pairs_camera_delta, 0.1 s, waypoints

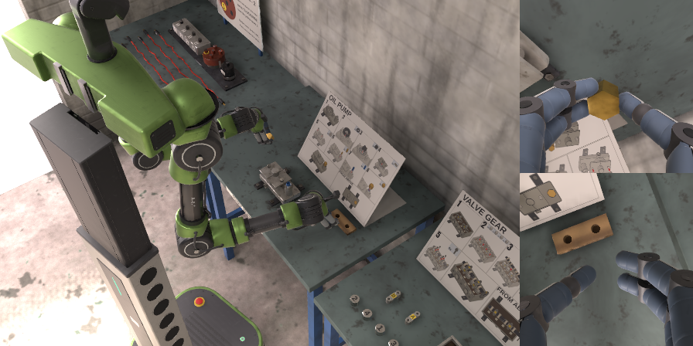R 232 146 1898, 49 40 77, 31 75 -59, 18, tips 0 -18 145, 12 17 147, -12 17 146. L 30 -141 2182, 40 45 80, 2 -88 48, 18, tips 0 18 145, 12 -16 146, -12 -20 147. Base. Camera 2517, -8 -66 -75

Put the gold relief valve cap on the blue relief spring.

R: position x=+0 y=+0 z=+0 rotation rx=+0.0 ry=-0.2 rz=+0.2 grip=-1 index index_x=+0 index_y=+0 index_z=+0 middle middle_x=+0 middle_y=+0 middle_z=+0 | L: position x=+35 y=+65 z=-72 rotation rx=-9.3 ry=-6.0 rz=-9.8 grip=-15 thumb thumb_x=+0 thumb_y=-10 thumb_z=-4 index index_x=+0 index_y=+6 index_z=-2 middle middle_x=+0 middle_y=+11 middle_z=-4 | base forward=+0 left=+0 turn_left=+0.0
